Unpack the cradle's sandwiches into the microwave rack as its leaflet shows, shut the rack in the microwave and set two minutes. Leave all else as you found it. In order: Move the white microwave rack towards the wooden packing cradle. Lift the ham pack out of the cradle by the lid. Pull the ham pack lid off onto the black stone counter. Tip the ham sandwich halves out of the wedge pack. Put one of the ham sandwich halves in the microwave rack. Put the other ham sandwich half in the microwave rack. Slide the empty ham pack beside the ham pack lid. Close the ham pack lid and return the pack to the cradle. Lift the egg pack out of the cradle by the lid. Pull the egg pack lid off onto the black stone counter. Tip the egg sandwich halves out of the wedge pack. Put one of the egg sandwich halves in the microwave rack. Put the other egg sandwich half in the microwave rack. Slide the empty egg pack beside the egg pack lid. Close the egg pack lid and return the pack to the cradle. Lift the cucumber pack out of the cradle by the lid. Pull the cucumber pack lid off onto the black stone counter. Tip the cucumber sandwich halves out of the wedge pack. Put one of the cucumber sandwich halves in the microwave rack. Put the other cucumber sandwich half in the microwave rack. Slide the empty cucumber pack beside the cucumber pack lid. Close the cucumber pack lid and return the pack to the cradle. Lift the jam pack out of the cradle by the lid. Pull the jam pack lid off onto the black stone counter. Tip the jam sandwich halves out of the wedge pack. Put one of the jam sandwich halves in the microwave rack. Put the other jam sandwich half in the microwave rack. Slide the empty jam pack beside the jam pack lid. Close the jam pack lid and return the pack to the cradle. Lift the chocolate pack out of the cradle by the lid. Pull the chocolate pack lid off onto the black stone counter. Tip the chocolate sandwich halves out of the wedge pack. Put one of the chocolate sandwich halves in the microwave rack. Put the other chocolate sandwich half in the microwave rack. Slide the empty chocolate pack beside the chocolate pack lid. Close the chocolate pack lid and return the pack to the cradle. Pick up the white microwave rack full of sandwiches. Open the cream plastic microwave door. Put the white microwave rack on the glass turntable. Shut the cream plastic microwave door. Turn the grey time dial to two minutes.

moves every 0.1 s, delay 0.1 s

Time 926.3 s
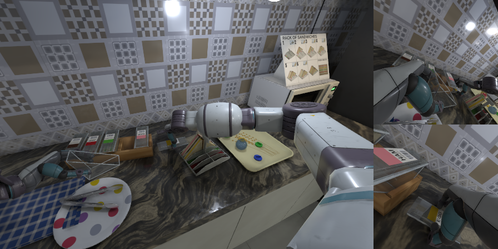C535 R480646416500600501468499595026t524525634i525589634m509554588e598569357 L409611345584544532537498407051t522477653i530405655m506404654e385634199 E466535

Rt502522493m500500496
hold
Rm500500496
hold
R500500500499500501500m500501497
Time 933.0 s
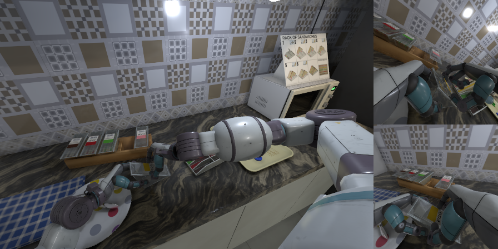C535 R462628356452586481462500593027t524525634i525589634m509556578e614571348 L456635352585542533537497407051t518476652i529405654m505403654e411651201 E466535

R500500500
R501498500
R501498501
hold
R500500500
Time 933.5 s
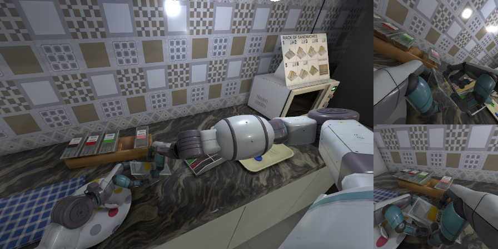C535 R463627356453586481462500593027t524525634i525589635m509556578e615570347 L457634351585542532537497407051t520476653i530405655m506404654e411651201 E466535

Lt504463490
hold
hold
R501499500
R502497501
hold
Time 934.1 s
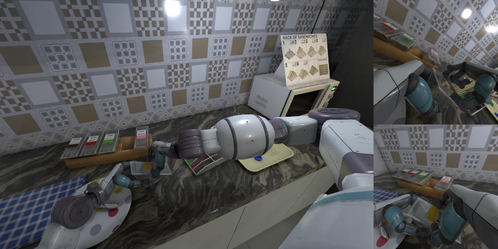C535 R464626356453586481462500593027t524525634i525589635m509556578e615570347 L457634352585541532537498407052t521477653i530405655m506404654e411651202 E466535

hold
R500499500 Lt502462489
hold
Lt501471493i499520496m500509498
Lt500490498i500507499m500503499
Lt500501500i500499500m500499500
hold
Lt500501500
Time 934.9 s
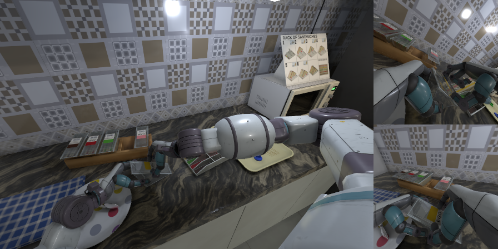C535 R464626356453586480462500593027t524525634i525589635m509556578e615570347 L457634352585541532537498407054t521478653i530404655m506403654e411651202 E466535

Li500499500m500499500
Lt500502500i500497500m500497500
Lt500507500i500493500m500493500
Lt500511500i499490500m500490500
Lt500512500i499490500m500489500
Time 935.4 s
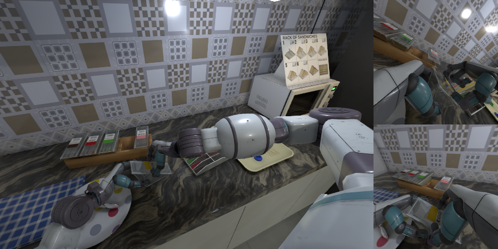C535 R464625356453586480462500593027t524525634i525589635m509556578e615569347 L457634352585542532536498407061t521481653i530400655m506399654e411651202 E466535

Li500493500m500492500
Li500497500m500497500
Li501500500
Li500501500m500502500
L499499499
L492496497
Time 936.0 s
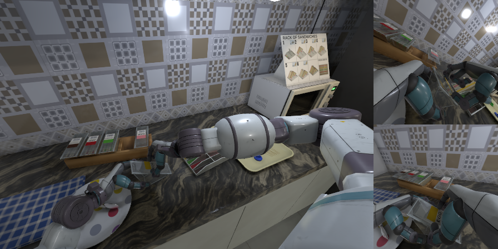C535 R464625356453586480462500593027t524525634i525589635m509556578e615569347 L457634352585542532536498407083t521493653i530390655m506389654e411651202 E466535

L482491493
L469485488
L461481484
L458478483
R500498500 L458477483
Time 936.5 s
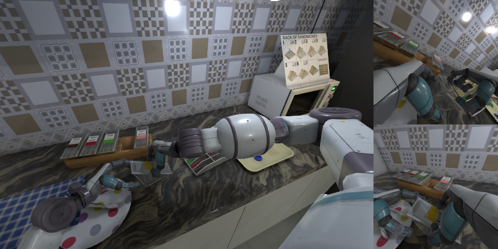C535 R464625356453586480462500593027t524525634i525589635m509556578e615569347 L446628347585542533537498407082t521493653i530391655m506390654e404647198 E466535

R503489502 L460473484501500498500
R506477503 L462470484502500497500
R509464505 L464467484502500497500
R509457507501498499500e510477498 L464467484502500497500
R502456512503493498500e505476502 L464467484502500497500
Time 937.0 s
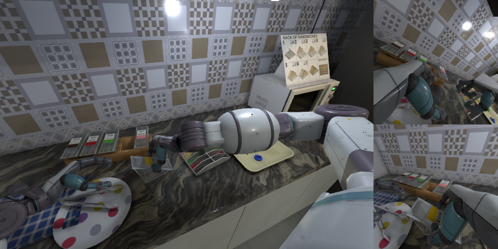C535 R466617357453586481462500593027t524525634i525589635m509556578e618566346 L426614339586539534537499407082t521493653i530391655m506390654e392640191 E466535

R493459517504488498500 L464469484502500496500
R485469521505485497500 L464469485502500496500
R479478523506483497500 L465469486502499497500
R477483522506482497500 L473475488501500498500
R477484521506481497500 L482484492501500498500
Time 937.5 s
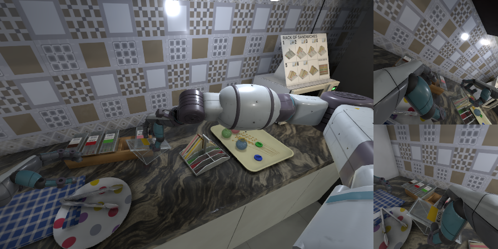C535 R463599365461589478444495583027t524525634i525589635m509556578e615558350 L408597331587533536538500408082t521493653i530391655m506390654e383633186 E466535

R477484521507482497500 L490490496
R477486521507482497500 L495495498
R477488521506482497500 L498498499
R477491520506482497500e468494514
R477495519507482497500
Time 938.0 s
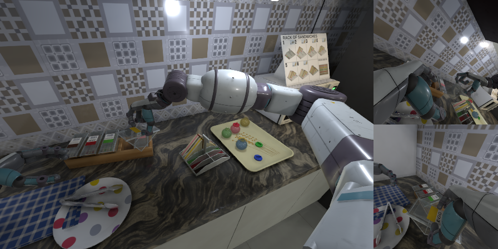C535 R451592376474594478420492559027t524525634i525589635m509556578e600556357 L402592329588531536538500408082t521493653i530391655m506390654e381630185 E466535

R478497518507482497500
R479501517507482497500
R479502517507482497500
R478503517507483497500
R478503517507483497500
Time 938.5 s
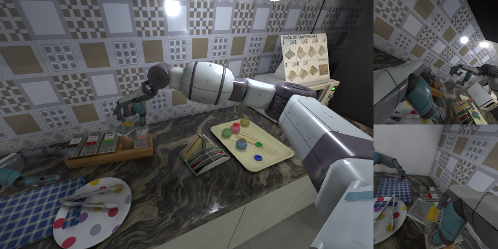C535 R441591385486597482405492529027t524525634i525589635m509556578e583556363 L402592329588531536538500408082t521493653i530391655m506390654e381630185 E466535

R478503517507482497500
R479504516507482497500
R479504516507482497500
R479504516507483496500e459496504
R483502513506486497500e466494502
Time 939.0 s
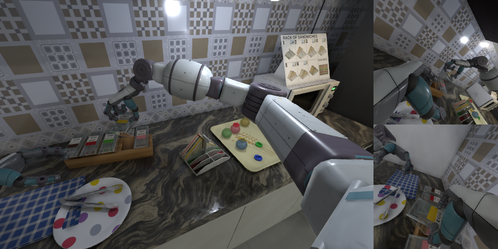C535 R430593394496599491400495497027t524525634i525589635m509556578e563557367 L402592329588531536538500408082t521493653i530391655m506390654e381630185 E466535

R488502508504490498500e476496501
R494501505502494499500
R498502503
R500499502501499500500
R500499500
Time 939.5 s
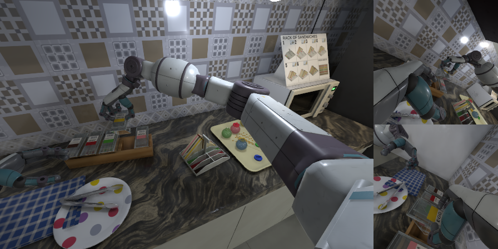C535 R425594399500600496402499480027t524525634i525589635m509556578e552556368 L402592329588531536538500408082t521493653i530391655m506390654e381631185 E466535

hold
hold
hold
hold
L500499500
R501500500
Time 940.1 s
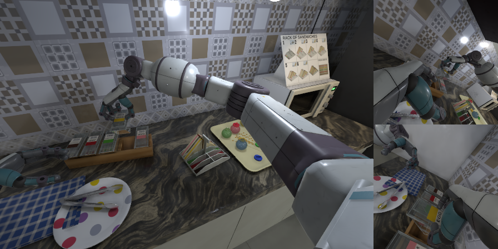C535 R425594399500600497402499480027t524525634i525589635m509556578e552556368 L402592329588531536538500408082t521493653i530391655m506390654e381630185 E466535

hold
hold
hold
R500510500
R500521500500500499500
R500532500
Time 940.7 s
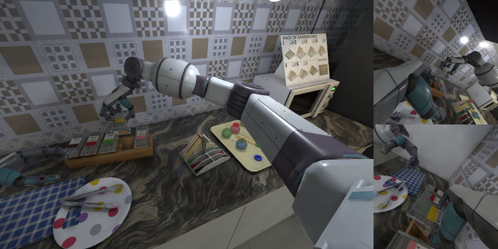C535 R425596399500600497402500480027t524525634i525589635m509556578e552557368 L402592329588531536538500408082t521493653i530391655m506390654e381630185 E466535

R499534500e501513498
R499531500
R500525500
R500525499
R500527499
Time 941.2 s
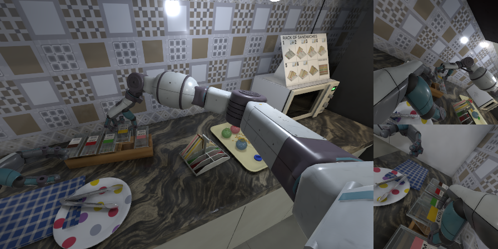C535 R425612399501600497402500480027t524525634i525589635m509556578e552563367 L402592329588531536538500408082t521493653i530391655m506390654e381630185 E466535

R500524500
R500517501
R500512500
R500510500e501501500
R500505500
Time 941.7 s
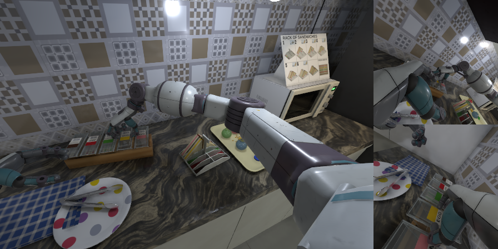C535 R424622399501600497402500480027t524525634i525589635m509556578e552569366 L402592329588531536538500408082t521493653i530391655m506390654e381630185 E466535

hold
hold
Rt501516495i503484494
Rt500506499i501494499
Rt500499500i500501500
hold
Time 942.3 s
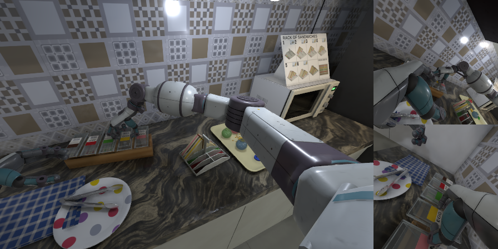C535 R424622399501600497402501480027t524525634i525589635m509556578e552568366 L402592329588531536538500408082t521493653i530391655m506390654e381630185 E466535

R501502500t500499500i500501500
Rt500498500i500501500
Rt500497501i500502500
Rt500497501
R500501501t500497501
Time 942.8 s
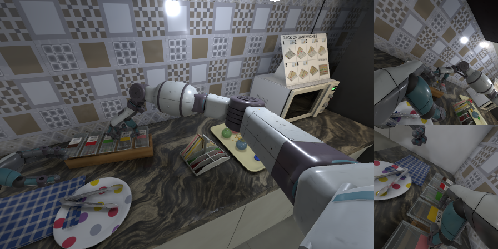C535 R424622399501600497402501480030t524523634i525592635m509556578e552568366 L402592329588531536538500408082t521493653i530391655m506390654e381630185 E466535

R501492501t500497501
R500482501
R493472501t500500499m500499504
R482471501t500502499m500499507
R466481503501500500500m500501509
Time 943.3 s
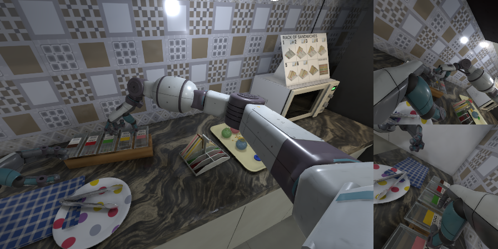C535 R423614399501600497402500480032t524521635i525593635m509555580e551566366 L402592329588531536538500408082t521493653i530391655m506390654e381630185 E466535

R456495505502500500500t500502499m500500508e456493497
R459503505502500500500m500500507e460496496
R471502505502500501500m500499505e471497496
R485502502
R493499501
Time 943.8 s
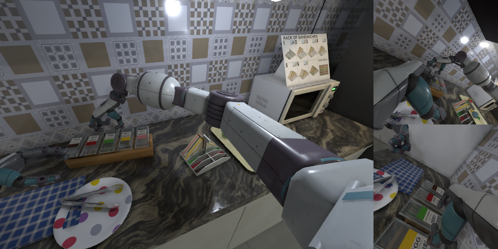C535 R406612402501600499402500480030t524524634i525593635m509555592e533563365 L402592329588531536538500407082t521493653i530391655m506390654e381631185 E466535

R498500500501500500500m500500501
hold
hold
hold
hold
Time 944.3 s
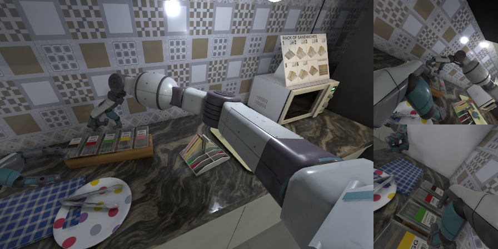C535 R404612402501600500402500480030t524524634i525593635m509554593e531563365 L402592329588531536538500408082t521493653i530391655m506390654e381630185 E466535

hold
R502507494
R503514487
R503519485500500501500
R503517488
R502515492
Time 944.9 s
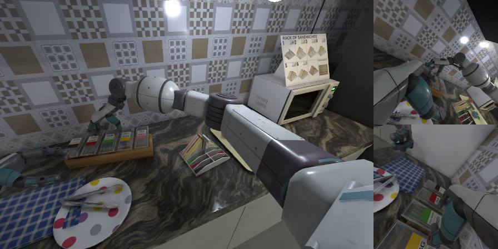C535 R405616398500600500402500480030t524524634i525593635m509554593e534566365 L402592329588531536538500408082t521493653i530391655m506390654e381630185 E466535

R501513496500500500500
R500511500
R500509501
R500506500
hold
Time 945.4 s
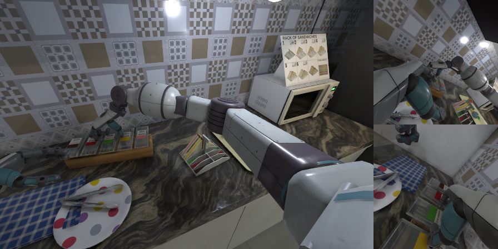C535 R405622396500600500402500480030t524524634i525593635m509554593e535569364 L402592329588531536538500408082t521493653i530391655m506390654e381630185 E466535

R500505500
hold
Rt500501500i500498500
Rt500505500i500495500
hold
Ri500501500
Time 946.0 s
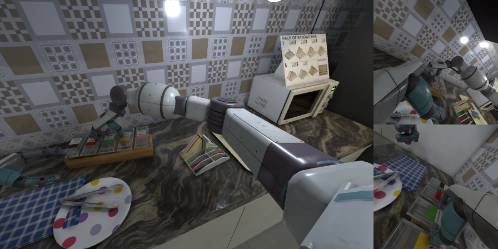C535 R405622396501600500402501480028t524524633i525591635m509554593e534569365 L402592329588531536538500408082t521493653i530391655m506390654e381631185 E466535

Rt501504499i501496499
Rm500500498
Rm500500497
Rm500500497
Rm500500498
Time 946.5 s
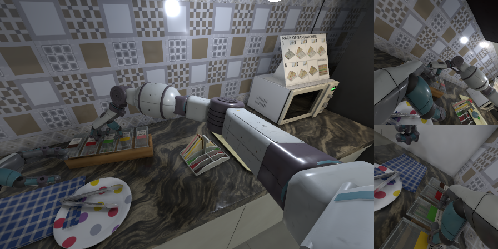C535 R405622396501600500402501480026t524526633i525590635m509555591e535569365 L402592329588531536538500408082t521493653i530391655m506390654e381631185 E466535

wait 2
R500500500499500501500
R500494500498499501500e500495502
R499486501498499501500
R499477501498500500500
R500470500t500504499i500495499m500500499
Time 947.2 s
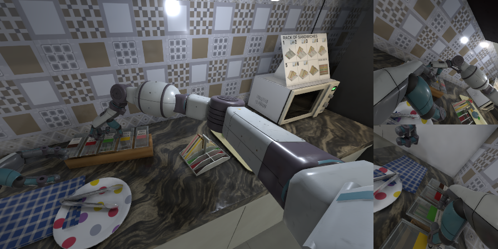C535 R406619396500600499402500479026t524526633i525590635m509555589e535567364 L402592329588531536538500408082t521493653i530391655m506390654e381630184 E466535

R500466499499500500500
R500462500t500505499i501494498
R500461500t500506499i501493498m500500499e499480503
R501459499500501500500t500507498m500500498e501477503
R504460497500503500500e507479503
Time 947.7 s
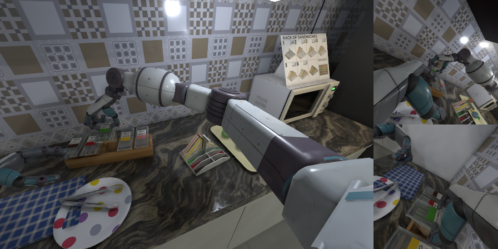C535 R406602396500600497402500479026t525526634i525589636m509555588e534559366 L402592329588531536538500408082t521493653i530391655m506390654e381630185 E466535

R513468491499509500500t500509497i501492497e522484504
R521482485499515500500
R526491482499518500500t500510497i502490496m500500499
R527496481499519501500
R527498481499520501500
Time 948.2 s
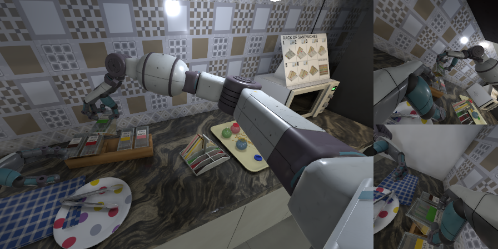C535 R413589390500600497400500498026t524526634i525589636m509555587e547552368 L402592329588531536538500408082t521493653i530391655m506390654e381630185 E466535

R527498480499520500500t500511497i501489496m500500499
R526498480499520500500e535490498
R526498480498520500500t501513496i502488495m500500498e533490497 L500500500
R526499479498520500500
R525502478499519500500i502487495
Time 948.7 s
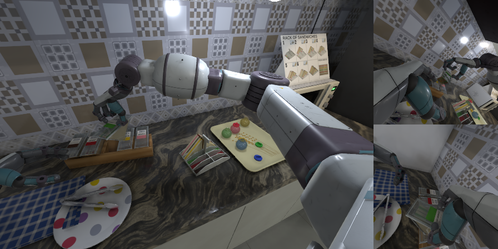C535 R426588380497600496406498533026t524526634i525589636m509555585e566548367 L402592329588531536538500408082t521493653i530391655m506390654e381630185 E466535

R523503478499519500500t501514495i502486495m500500499
R522504477499520500500 L501501501500500499500
R521505475499520499500t501516495i502485495m500500499 L507504503501500498500
R520507474499520499500e507498499 L514510506502500496500
R520508473499520499500t501517495i502484494m500500499e504498500 L524517510503500492500
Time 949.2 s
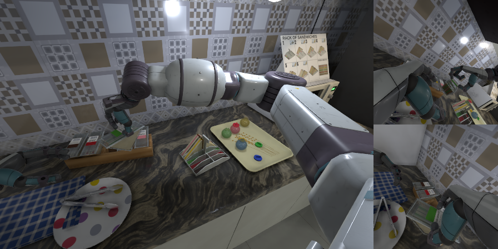C535 R438590369494600496423498564026t524526634i525589636m509555583e576548366 L403593329588529536538500408082t521493653i530391655m506390654e382631185 E466535

R519508473499519500500 L533522514504500489500
R517508475499518500500t501518494i503483493m500501499 L538525516505500488500
R516507478499517499500 L536522515505500489500
R513506481499514498500t501519493i503482492m500500499 L527518511504500492500
R510505484500511498500e491498502 L518513507502500494500
